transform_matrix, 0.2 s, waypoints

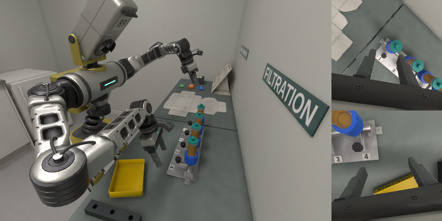R 378 -98 153, 33 5 -94, 14 -99 -1, 81. L 426 334 328, 36 21 -91, 50 -86 0, 41. Base. Camera 534 -532 594, -27 84 -46, 95 31 1
right matrix: 0.933 0.139 0.331 0.378 0.130 -0.990 0.052 -0.098 0.335 -0.006 -0.942 0.153; gripper: 0.081
left matrix: 0.784 0.503 0.363 0.426 0.457 -0.864 0.211 0.334 0.420 0.001 -0.907 0.328; gripper: 0.041
base: 0.000 0.000 0.000

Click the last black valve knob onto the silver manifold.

right matrix: 0.979 -0.009 0.205 0.360 -0.010 -1.000 0.002 -0.148 0.205 -0.004 -0.979 0.175; gripper: 0.080
left matrix: 0.784 0.503 0.364 0.426 0.456 -0.864 0.211 0.334 0.421 0.000 -0.907 0.329
